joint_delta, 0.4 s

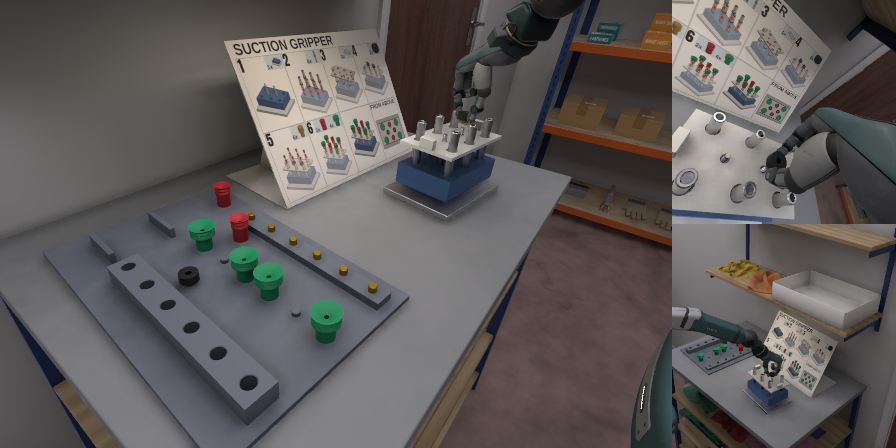R joints 23 8 108 26 0, 557 -194 159, 0 0 -100, 92 -39 0, 10, tips 16 29 124, 16 64 126, 7 45 63. Torso joints 480. Base. Camera 224 507 365, 57 -62 -54, -71 -70 5

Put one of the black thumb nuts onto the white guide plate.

R501508510482499490t502521493i503479492m500500500 B500500500
